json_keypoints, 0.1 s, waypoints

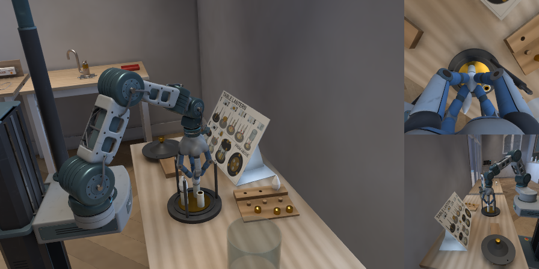R 413 91 123, 0 0 -100, 8 -100 0, 20, tips 0 -19 156, 19 0 156, 0 19 156, -19 0 157. Base. Camera 307 -974 785, 12 90 -43, 99 -15 -5
{"arm": {"points": [412.7, 90.4, 243.3, 411.4, 110.4, 123.4, 414.6, 70.9, 123.3], "thumb": [0.0, -19.4, 155.9], "index": [19.4, 0.0, 156.1], "middle": [0.0, 19.3, 156.0], "ring": [-19.5, 0.0, 156.6]}, "base": [0.0, 0.0, 0.000]}

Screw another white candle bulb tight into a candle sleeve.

{"arm": {"points": [413.0, 90.6, 240.3, 411.3, 114.6, 120.3, 415.1, 66.6, 120.3], "thumb": [0.0, -22.9, 155.9], "index": [22.9, 0.0, 156.1], "middle": [0.0, 23.7, 156.1], "ring": [-23.8, 0.0, 156.7]}, "base": [0.0, 0.0, 0.001]}
